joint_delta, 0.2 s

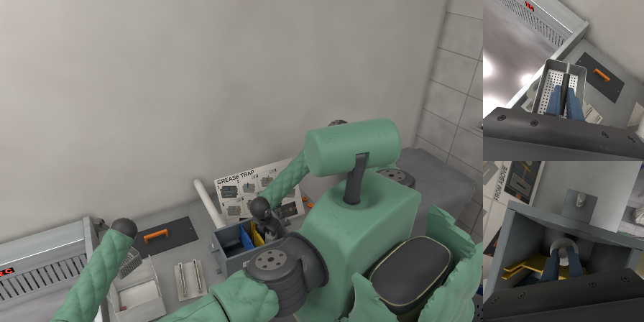R joints 80 38 -111 128 63 -94 -9, 526 -138 128, 8 -33 -94, -97 -25 1, 17. L joints 74 83 -79 128 52 -65 -114, 686 467 346, 62 8 -78, 20 -98 5, 12. Torso joints 834. Base. Camera -331 631 1304, 66 -49 -56, -63 -78 -6

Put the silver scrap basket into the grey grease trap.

R500500500499501500498518 L500500500500500500500488 B500500500
